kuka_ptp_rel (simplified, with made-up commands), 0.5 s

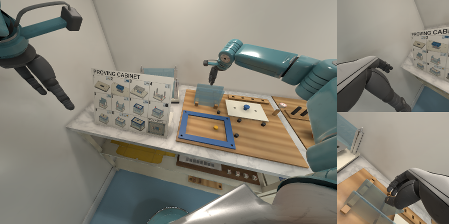R joints 103 63 -94 82 60 -68 60, 603 -482 164, 0 0 -100, 82 -57 0, 11, tips 15 34 124, 24 60 125, 6 60 126. L joints 150 27 -111 112 99 -92 110, 458 140 343, 0 0 -100, -82 -57 0, 96, tips 15 12 123, 21 -106 124, 4 -106 125. Torso joints 274. Base. Head -22 46. Camera 156 -30 510, 65 -26 -72, -37 -93 0

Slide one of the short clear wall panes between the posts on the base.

R: PTP_REL {A1 -3.77, A2 -0.63, A3 -0.48, A4 -1.07, A5 -2.01, A6 3.38, A7 2.43}
R: GRIP(0.0)
R: SET_thumb({thumb_x 0.1, thumb_y 7.6, thumb_z -0.3})
R: SET_index({index_x 0.8, index_y -6.4, index_z -0.2})
R: SET_middle({middle_x 0.0, middle_y -7.8, middle_z -0.8})
